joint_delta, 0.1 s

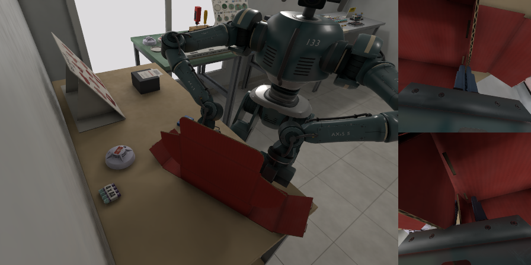R joints 86 31 -111 100 46 -62 90, 542 -126 26, 54 -3 -84, 6 100 1, 32. L joints 92 33 -110 100 66 -62 73, 524 124 58, 37 -3 -93, 5 100 -1, 2. Torso joints 392. Base. Camera 964 146 620, -65 -38 -66, -55 83 8

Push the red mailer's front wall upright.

R490493499480493512497500 L491495497482512506487498 T499 B500500500
